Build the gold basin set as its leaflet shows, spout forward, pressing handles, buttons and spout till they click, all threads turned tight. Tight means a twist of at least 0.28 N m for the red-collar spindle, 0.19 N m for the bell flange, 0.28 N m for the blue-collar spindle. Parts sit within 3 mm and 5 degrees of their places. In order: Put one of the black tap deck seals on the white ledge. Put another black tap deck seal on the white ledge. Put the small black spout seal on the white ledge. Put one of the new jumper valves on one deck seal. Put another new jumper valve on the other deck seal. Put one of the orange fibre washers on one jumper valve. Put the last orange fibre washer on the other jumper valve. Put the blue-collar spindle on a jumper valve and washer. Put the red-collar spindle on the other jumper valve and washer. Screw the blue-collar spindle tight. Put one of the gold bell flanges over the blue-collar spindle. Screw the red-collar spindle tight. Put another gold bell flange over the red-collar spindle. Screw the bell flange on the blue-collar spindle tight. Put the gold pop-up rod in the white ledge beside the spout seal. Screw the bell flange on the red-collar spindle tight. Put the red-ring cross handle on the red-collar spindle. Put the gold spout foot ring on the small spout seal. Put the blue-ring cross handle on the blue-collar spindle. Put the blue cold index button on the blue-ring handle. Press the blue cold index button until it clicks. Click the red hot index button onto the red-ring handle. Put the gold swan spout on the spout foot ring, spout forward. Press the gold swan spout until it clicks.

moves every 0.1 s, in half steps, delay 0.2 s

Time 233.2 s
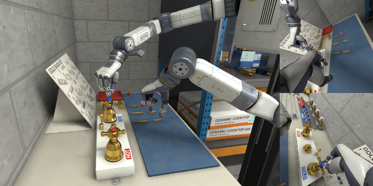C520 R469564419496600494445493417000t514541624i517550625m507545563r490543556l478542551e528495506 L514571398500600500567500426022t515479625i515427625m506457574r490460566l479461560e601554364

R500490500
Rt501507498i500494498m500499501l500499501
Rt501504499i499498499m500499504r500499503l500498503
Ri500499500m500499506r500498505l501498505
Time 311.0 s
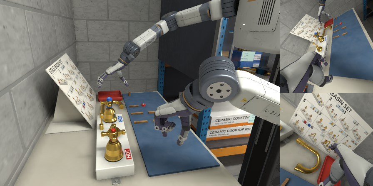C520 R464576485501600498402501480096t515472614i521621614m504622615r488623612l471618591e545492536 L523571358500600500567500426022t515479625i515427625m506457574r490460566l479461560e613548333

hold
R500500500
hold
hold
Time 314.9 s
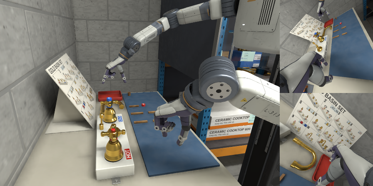C520 R464571489501600498402501480073t516487623i515606623m506544577r490540572l479539566e547488540 L523571358500600500567500426022t515479625i515427625m506457574r490460566l479461560e613548333

Rl501500498
Lt500505501i500493502m500500507
Lt500516502i501485502m499495525
Lt500526500i504476500m498470544
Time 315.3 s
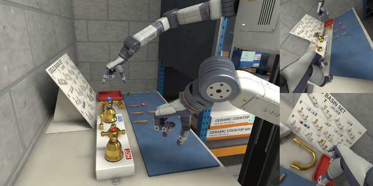C520 R464571489501600498402501480073t515487623i515606624m506543574r490540567l479539560e547488540 L523572358500600500567500426022t515479625i515427625m506457575r490460566l479461560e613548333

Lt500527497i507475497m498447541
Lt500519496m500445524
Li505491498m502464506
Lt500504499m502484500
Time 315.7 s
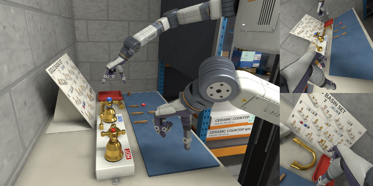C520 R464571489501600498402501480072t515488623i515606624m506543574r490540567l479539560e547488540 L523572358500600500567500426090t515509624i522397625m504410625r490460566l479461560e613548333

Li501499500
hold
R503502500500498500500t500509502i500485502
R514506496500496500500t500512502i500482502
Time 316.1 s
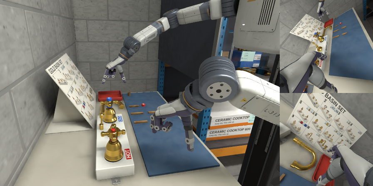C520 R464571489501600498402501480072t515488623i515606624m506543574r490540567l479539560e547488540 L523572358500600500567500426096t515513623i524394624m506394625r490460566l479461560e613548333

R528514490500492500500t500512501i500484501
R540520485500486500500t500511500i500489500
R547524483500480500500t500509500i500488500
R550526483500474500500t500510500i500488500e513498512
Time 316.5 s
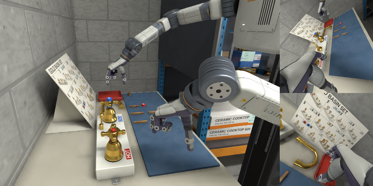C520 R469574487501600498403501475049t515502625i515586625m506543574r490540567l479539560e549488542 L523572358500600500567500426096t515513623i524394624m506394625r490460566l479461560e613548333

R553528480500470500500t500510500i500490500e512496511
R553528480500466500500t500509500e510496509
R554528479500464500500t500509500e509498508
R554526479499464501500t500498500i500498500e506498505
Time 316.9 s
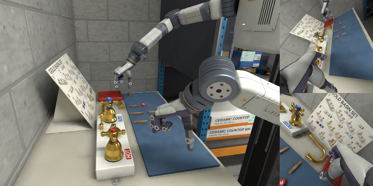C520 R479579483501600499410501456030t515513625i515573626m506543574r490540567l479539560e552488544 L523571358500600500567500426096t515513623i524394624m506394625r490460566l479461560e613548333

R553526480500464503500t500503499i500493499m500500499r500500498l500500499e504496504
R554528481501462501500t500501500i500499500m500500501r500500499l500500499
R553528480500464500500t500509499i500494499m500500499r500500499
R553526480500466500500t500502500i500503500m500500501r500500501l500500501
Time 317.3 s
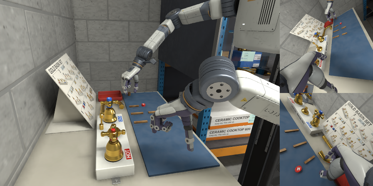C520 R490584480500600500424500435025t515517624i516569625m506543574r490540565l479539559e552487545 L523571358500600500567500426096t515513623i524394624m506394625r490460566l479461560e613548333

R551526479500470500500t500503500
R550526480500474500500
R544524483500480500500i499502500
R536518487500486500500
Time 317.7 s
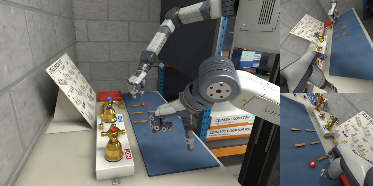C520 R499589476500600500438500422022t515521624i516571625m506543574r490540566l478539560e552487544 L523572358500600500567500426096t515513623i524394624m506394625r490460566l479461560e613548333

R526512489500490500500
R514506494
R504502498
hold
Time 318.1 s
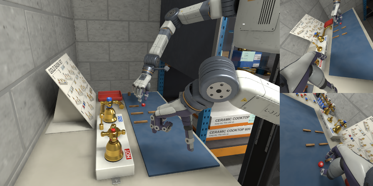C520 R505592474500600500445500416022t515521625i515572625m506543574r490540566l478539560e551488544 L523571358500600500567500426096t515513623i524394624m506394625r490460566l479461560e613548333

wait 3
R500502500
R499508501
R499516501
R500522500
R500522500
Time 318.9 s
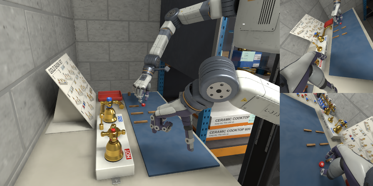C520 R505593474500600500445500416022t515521625i515572625m506543574r490540566l478539560e551488543 L523571358500600500567500426096t515513623i524394624m506394625r490460566l479461560e613548333

R501518501t499505500i500496500
R500512500
R500508500t500505500i500496500
Rt500505500i500496500
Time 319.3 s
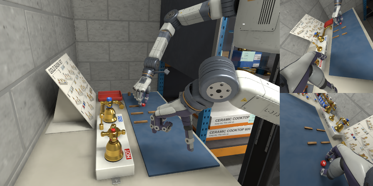C520 R505597474500600500445500416021t515522625i515572625m506543574r490540566l478539560e550490542 L523572358500600500567500426096t515513623i524394624m506394625r490460566l479461560e613548333

Ri500496500
Rt500506499i500496500
Rt500507499i500496500
Ri500496500
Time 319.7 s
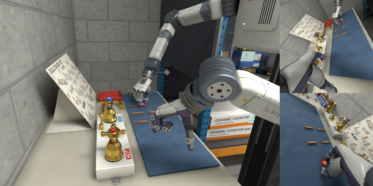C520 R505597474500600500445500416015t515526625i515567625m506543574r490540566l478539560e550490542 L523571358500600500567500426096t515513623i524394624m506394625r490460566l479461560e613548333

Ri500495500
Rt500505500i500495500
Rt501506498i501495498m500500499r500500499l500500499
Rt502512496i502489496m500500497r500500497l501500497
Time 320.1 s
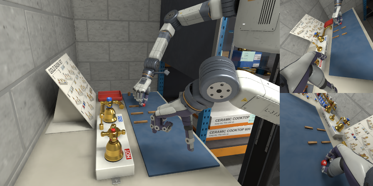C520 R505597474500600500445500416009t515530625i515563626m506543574r490540566l478539560e550491542 L523572358500600500567500426096t515513623i524394624m506394625r490460566l479461560e613548333

Rt502518494i503484494
Rm500500497r500500497l501501497
Rm500500497r500500497l501501497
R501492499m500500497r500500497
